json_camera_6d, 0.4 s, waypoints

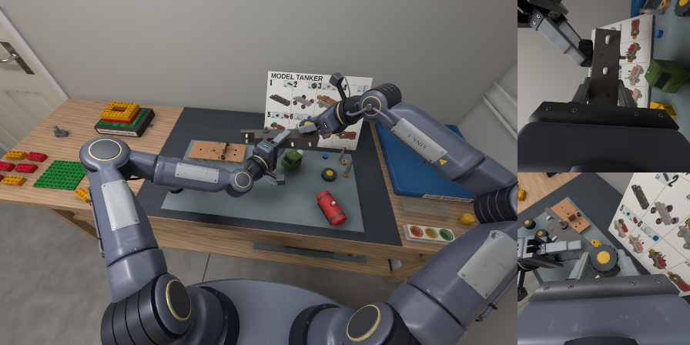R 155 -148 687, -52 5 85, 68 -58 45, 52. L 87 -105 716, 64 -61 47, 0 61 79, 46. Base. Camera 1501, 0 -61 -79
{"right": {"position": [0.155, -0.148, 0.687], "rotation": [-0.511, -0.816, -0.269, 0.682, -0.576, 0.452], "gripper": 0.052}, "left": {"position": [0.087, -0.105, 0.716], "rotation": [0.771, 0.504, -0.389, -0.002, 0.613, 0.790], "gripper": 0.046}, "base": [0.000, 0.000, 0.000]}

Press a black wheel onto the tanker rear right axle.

{"right": {"position": [0.154, -0.148, 0.688], "rotation": [-0.518, -0.814, -0.262, 0.682, -0.578, 0.448], "gripper": 0.042}, "left": {"position": [0.086, -0.104, 0.719], "rotation": [0.771, 0.508, -0.383, -0.011, 0.613, 0.790], "gripper": 0.036}, "base": [0.000, 0.000, 0.000]}
